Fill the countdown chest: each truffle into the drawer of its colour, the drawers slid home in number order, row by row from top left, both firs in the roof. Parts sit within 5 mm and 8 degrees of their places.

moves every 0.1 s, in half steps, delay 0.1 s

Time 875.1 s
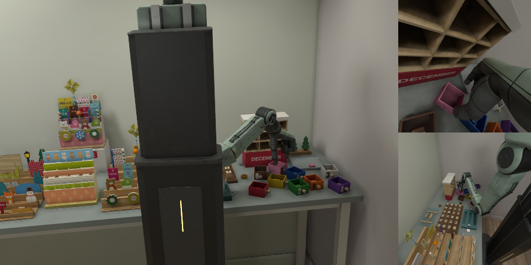C519 R584675659505600495572500570043t519513649i519599650m508553590r487548580e497647590

R502500500500502500500t500502500i500498500
R518500498504510504500t500506500i500494500
R534498495508518506500t500509500i500491500
R540498493510526508500t500511500i500490500
R542500491514530510500t500511500i501489500
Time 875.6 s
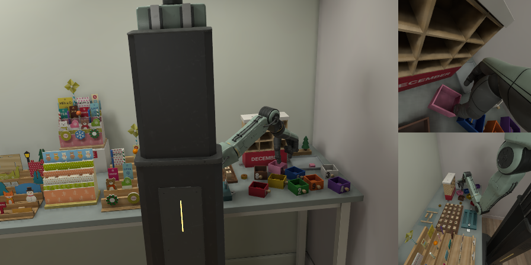C519 R589675659502600498578499562033t519520649i519592650m508552590r487548580e500646591

R544498493516532510500t500510500i501489500
R542500491516532510500t500509500i501488500
R542502491516532508500t500509500i501488500
R542500491516532506500t500510500i501490500
R540502493516532504500t500509500i500495500
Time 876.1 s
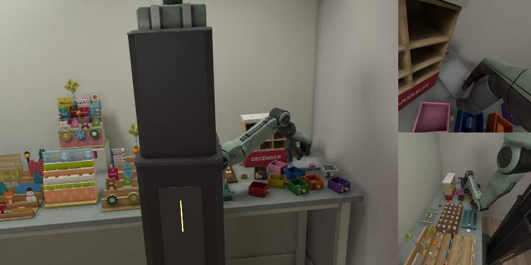C519 R601675657494599515593500536010t519535649i521575650m508552590r487548580e506644592

R540502491518532504500t500503500i500497500
R540502491518532502500i500499500
R540502491518532502500t501503499i501494499m500500499r500500499
R538502491518532502500t500501500i500499500m501500500r499500500
R538502491516530500500t500502499i500498499m500500499r500500499
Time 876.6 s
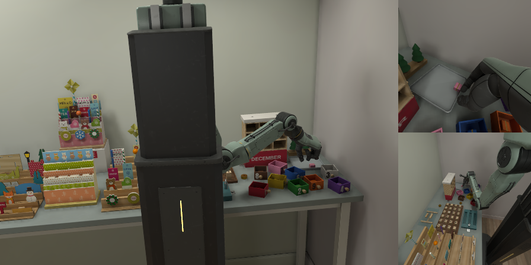C519 R612675656498594533600500505000t520541648i522569650m508553589r487548580e509643592

R540504493514524498500t500500501i500502500m500500501r500500501
R540502495510518498500
R526500495504510498500
hold
hold
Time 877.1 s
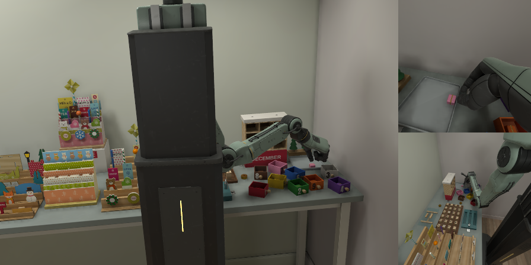C519 R621676655505591541599500488001t519542649i522570650m508553590r487548580e512642593

R498500500500500500500r500500499
R500502504t500500499
R499512524
R497522540
R499528534500502500500
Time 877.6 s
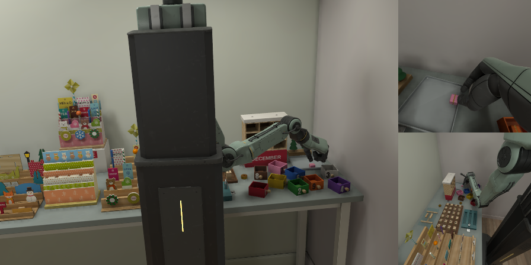C519 R621678658505591541599500488000t520542648i522570650m508553590r487548579e512642593

R500530518
R500518506
hold
hold
hold
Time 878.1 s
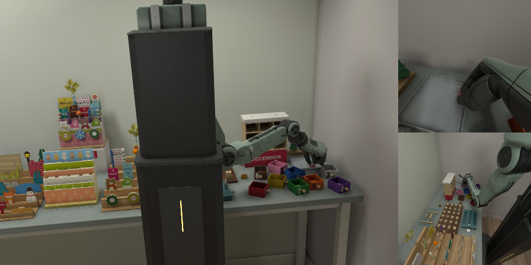C519 R621682661506591541599500487000t520542648i522570650m508553590r487548579e513641595

Rt500501501
Rt500504501i500497501
Rt500504500
Rt500506499i500496500
Rt500506500i501494500
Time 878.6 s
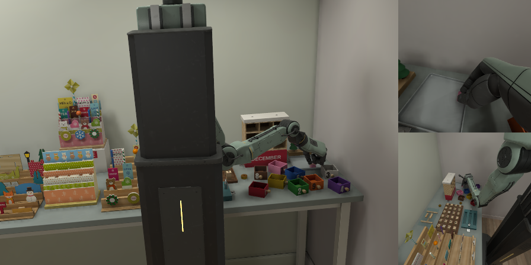C519 R621682661506591541599500487000t520545649i522568651m508553590r487548579e513641595

Rt500503499i501495499m500500499
R498498500t500503499i501495498m500500496r500500497
R494486500r500500496
R488470500500498500500m500500496
R472462499500492500500m500500496r500501497
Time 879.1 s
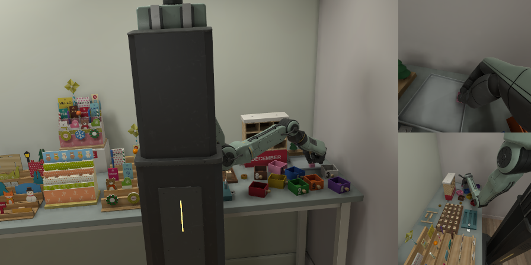C519 R620680662506591541599500487000t520546649i522566650m508553586r487548576e513642595

R454464497500484500500
R446472497500474500500
R448476497500468500500
R448482497502464502500m500500499r500500499
R446484497502462502500t500505498i500495498m500500498r500500498
